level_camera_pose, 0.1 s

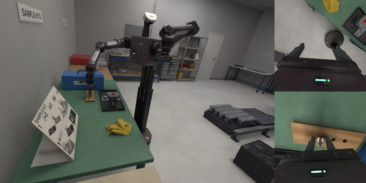R -408 626 1268, 0 100 0, -54 0 84, 36. L 208 216 974, 0 100 0, -75 0 67, 110. Base. Camera 661, 5 38 92, 99 -14 0
R398657567500600500446500584036 L552554493500600500425500567110 B500500500

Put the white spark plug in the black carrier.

R398657567500600500446500584009
